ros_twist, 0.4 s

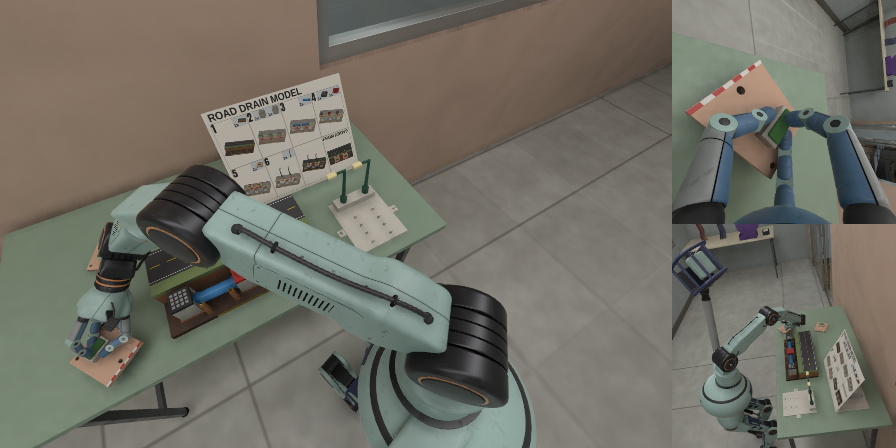R 455 482 63, -30 75 -59, 70 60 40, 18, tips 0 -19 146, 9 5 142, -17 12 146. Base. Camera 27 163 704, 40 -37 -84, -68 -73 0

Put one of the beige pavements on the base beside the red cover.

twist: {linear: {x: 0.052, y: -0.153, z: 0.144}, angular: {x: -0.01, y: 0.01, z: -0.70}}
gripper: {position: 0.002}
thumb: {thumb_x: 0.000, thumb_y: 0.008, thumb_z: -0.002}
index: {index_x: -0.010, index_y: -0.004, index_z: -0.006}
middle: {middle_x: 0.008, middle_y: -0.009, middle_z: -0.005}
cmd_vel: {linear: {x: 0.000, y: 0.000}, angular: {z: 0.000}}
